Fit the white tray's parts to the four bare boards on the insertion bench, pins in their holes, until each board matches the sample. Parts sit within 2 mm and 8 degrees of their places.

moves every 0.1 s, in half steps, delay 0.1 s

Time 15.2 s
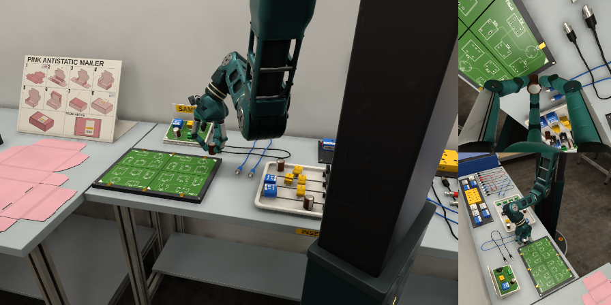C529 R485612466500600499597500525020t500481652i516509652m485509652e516560408

R480544520
R494526508
R500512500
hold
hold
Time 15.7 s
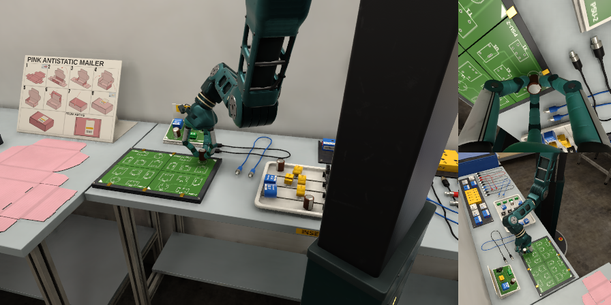C529 R481620470500600500596500528020t500481652i516509652m485509652e514559411

hold
hold
R499502498
R497504500503502500500
R497506500
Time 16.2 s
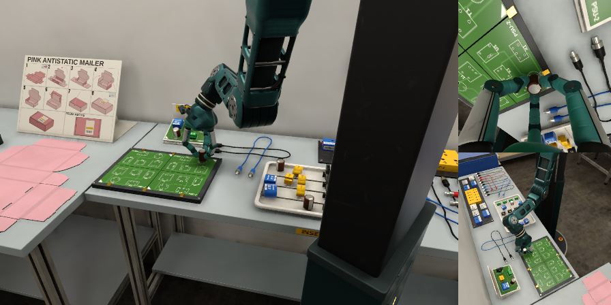C529 R480621470500600500596500527020t500481652i516509652m485509652e514559411

hold
R500506500
R500506500
R500504500
hold
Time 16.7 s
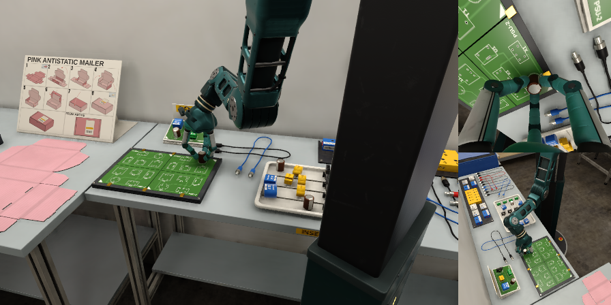C529 R480622470500600501596500527020t500481652i516509652m485509652e514560410

Ri488492493m511493494
Ri488492493m511493494
Ri488492493m511493494
Ri488492494m511493494
Rt500507497i491494495m508495496
R500502500t500502499i497498499m503498499
R500504500t500499500i501500500m499500500
Rt500499500m499501500
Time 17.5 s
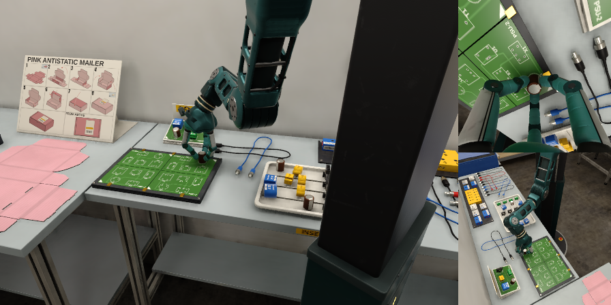C529 R480622470500600501596500527020t500481652i516509652m485509652e514560410

R500500500t500498500i501501500m498501500
Rt500498500i502501500m498501500
R500498500t500497500i502501500
R500488500t500499500i502501500m498501500
R502476499i502501500m498501500
R512456495500504500500
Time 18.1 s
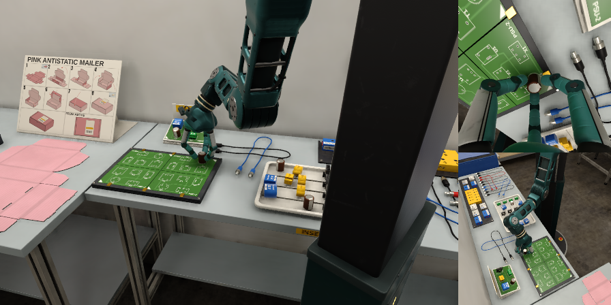C529 R480620470500600501596500527028t500477652i519511652m481511652e514560410

R526446491498510501500
R553456482497522503500t500499500
R580478471498534504500
R608492461500548506500
R626498456500556506500
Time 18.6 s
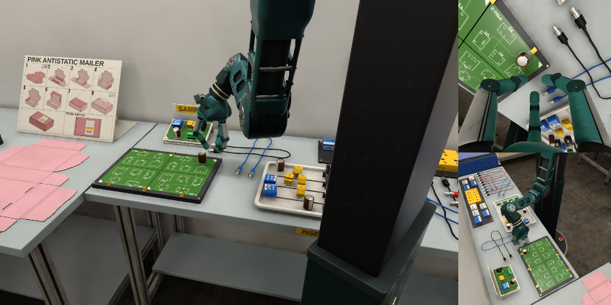C529 R493611465497600501600503509030t500476652i520511652m480511652e519562403

R631502454501564507500
R631502454501568507500m499500500
R631502454501570504500
R630502455501572504500
R631502454504576505500
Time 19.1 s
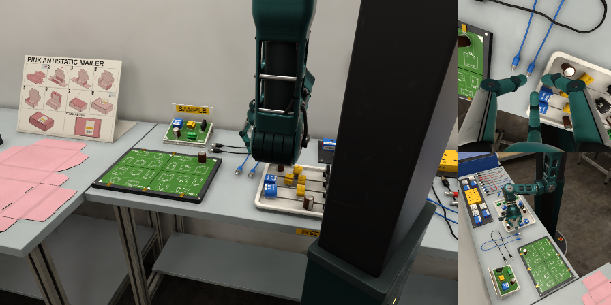C529 R526611454491599505587510452030t500476652i520512652m480512652e524566383

R631502454505578503500
R631502454504578502500
R631502454504578502500
R631500454506578500500
R631502454504576499500
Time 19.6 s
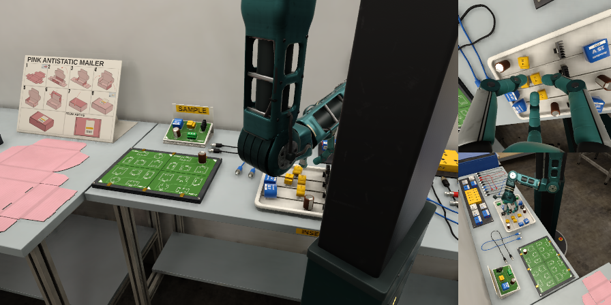C529 R560611442493599515537517409030t500476652i520512652m480512652e519565377

R631502454506572498500
R631502454506568498500
R626500456506562498500
R615502460505554496500
R589510469502540496500
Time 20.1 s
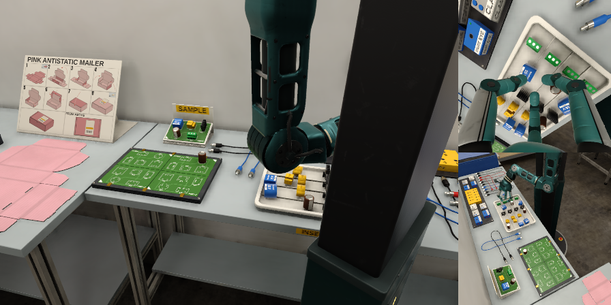C529 R595611430505597523475523406030t500476652i520512652m480512652e525566381

R560520481500526497500
R532524491500514497500
R513522497
hold
hold
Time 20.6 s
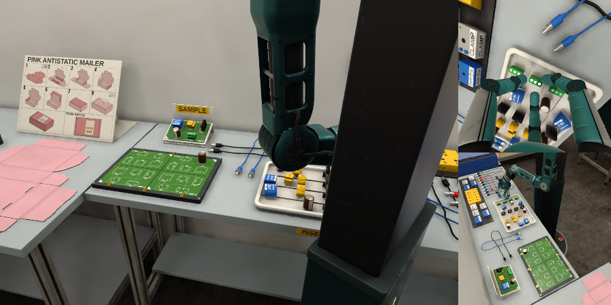C529 R603616428509597522464524410030t500476652i520512652m480512652e528565381

hold
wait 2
R494500505500494500500
R489502509500486500500
R488506510500480500500
R488514510500480500500
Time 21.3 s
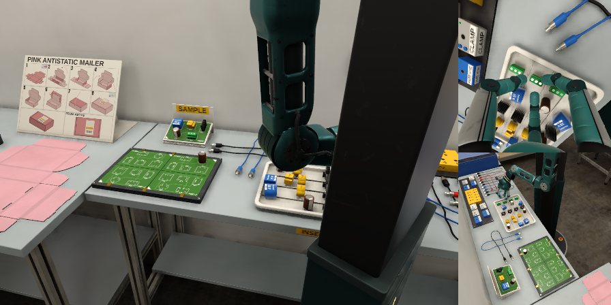C529 R602616429508597523468524408030t500476652i520512652m480512652e528565381

R492532506500488500500
R497546503t500501500i498499500m502499500
R500542500t500504500i496498500m504498500
R500528500
R500514500t500504500i496498500m504498500
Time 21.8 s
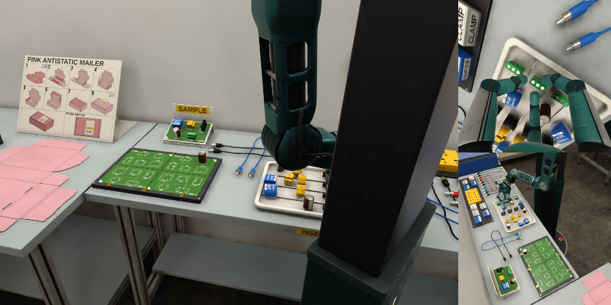C529 R601625430506597523477524406026t500478652i518510652m482511652e530565382

R500504500t500504500i497498500m504498500
hold
Rt500501500i497498499m503498499
Rt500503498i493496496m507496496
Rt500507497i489494494m511494494
Rt500507496i489494494
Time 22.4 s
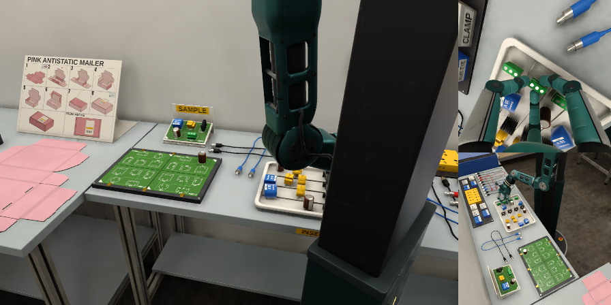C529 R601626430506597523476524406020t500481652i516509653m484509653e530565382

Rt500506497
hold
hold
R500490500
R500474500
